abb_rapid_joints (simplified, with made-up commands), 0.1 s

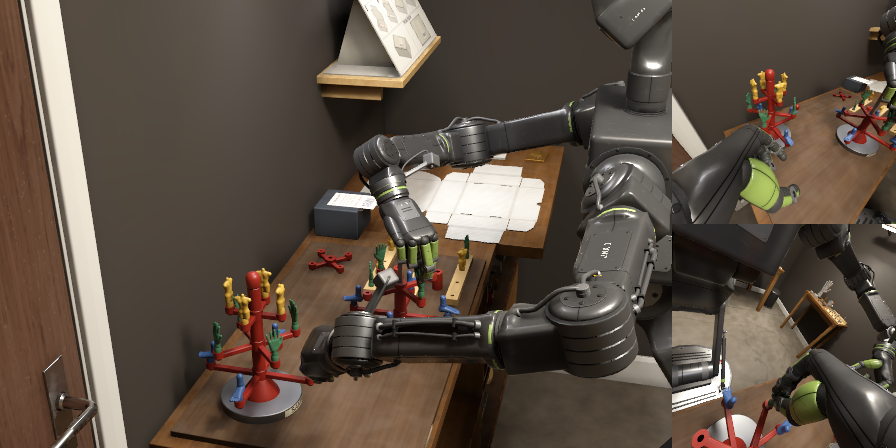R joints 70 12 -71 86 108 -86 -60, 363 68 182, -10 2 -99, -68 73 8, 0, tips 15 38 124, 24 51 126, 6 54 125, -10 42 56, -22 42 51. L joints 42 87 -58 97 136 -48 -21, 414 352 165, -19 -58 -79, -95 31 0, 23, tips 15 -20 125, 15 -73 125, 7 -43 74, -10 -41 66, -22 -39 60. Torso joints 450. Base. Camera 82 1457 926, 27 -87 -42, -96 -29 -3
T_ROB_R: MoveAbsJ [70.4,11.6,-70.5,85.7,107.5,-85.6,-60.4], v10, fine, tool0;
T_ROB_R: g_MoveTo 0.0;
T_ROB_R: Set_thumb [14.7,37.7,123.9];
T_ROB_R: Set_index [23.6,51.4,125.8];
T_ROB_R: Set_middle [6.3,53.8,124.7];
T_ROB_R: Set_ring [-10.1,42.4,56.1];
T_ROB_R: Set_little [-21.8,41.9,51.2];
T_ROB_L: MoveAbsJ [42.4,86.7,-57.7,96.7,135.6,-47.9,-21.2], v10, fine, tool0;
T_ROB_L: g_MoveTo 22.7;
T_ROB_L: Set_thumb [14.7,-20.5,124.7];
T_ROB_L: Set_index [15.1,-73.3,125.3];
T_ROB_L: Set_middle [6.5,-43.0,73.6];
T_ROB_L: Set_ring [-10.1,-40.5,66.1];
T_ROB_L: Set_little [-21.6,-39.1,59.5];
Set_torso [449.9];
Set_base [0.0,0.0,0.0];

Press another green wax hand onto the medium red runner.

T_ROB_R: MoveAbsJ [69.9,11.6,-70.8,85.6,107.1,-85.3,-60.7], v40, fine, tool0;
T_ROB_R: Set_thumb [17.8,57.4,115.4];
T_ROB_R: Set_index [20.5,39.6,120.9];
T_ROB_R: Set_middle [5.5,44.5,119.9];
T_ROB_R: Set_ring [-10.6,42.0,56.5];
T_ROB_R: Set_little [-21.2,41.1,52.0];
T_ROB_L: g_MoveTo 22.9;
T_ROB_L: Set_thumb [14.8,-20.5,124.7];
T_ROB_L: Set_index [15.7,-72.7,125.4];
T_ROB_L: Set_middle [6.2,-43.6,73.6];
T_ROB_L: Set_ring [-10.1,-40.6,65.8];
T_ROB_L: Set_little [-21.0,-39.2,59.0];
Set_base [-0.1,0.0,0.0];
